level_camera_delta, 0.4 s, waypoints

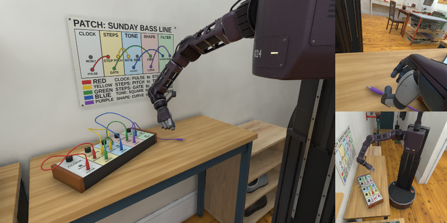R 25 320 801, 47 88 -4, -8 -1 -100, 11, tips 14 23 91, 14 56 92, 5 37 62, -8 34 55, -18 33 50. Base. Camera 378, 0 28 96, 100 2 0

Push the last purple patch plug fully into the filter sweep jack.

R500514500500500500501t500499500i500500500m500500500r500500500l500500500 B500500500
